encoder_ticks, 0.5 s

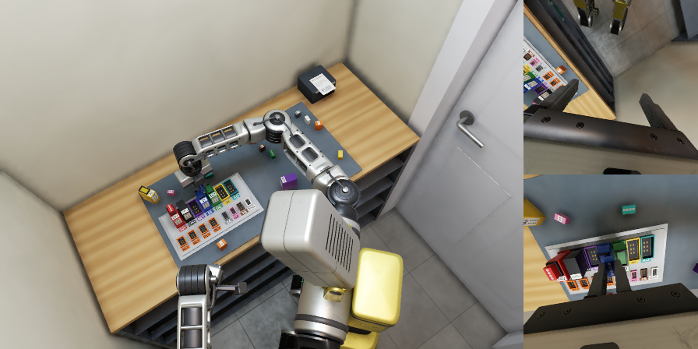R joints 94 44 -90 81 -87 93 79, 518 -255 138, 0 0 -100, -66 -75 0, 15. L joints 135 39 -96 112 -49 98 -106, 318 126 328, 0 0 -100, 0 100 0, 110. Torso joints 418. Base. Camera 97 259 1301, 17 -45 -88, -97 -24 -6
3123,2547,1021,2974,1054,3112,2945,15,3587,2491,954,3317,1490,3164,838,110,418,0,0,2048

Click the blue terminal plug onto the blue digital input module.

3123,2517,1005,2954,1057,3095,2986,0,3588,2490,956,3313,1493,3167,837,110,416,0,0,2048
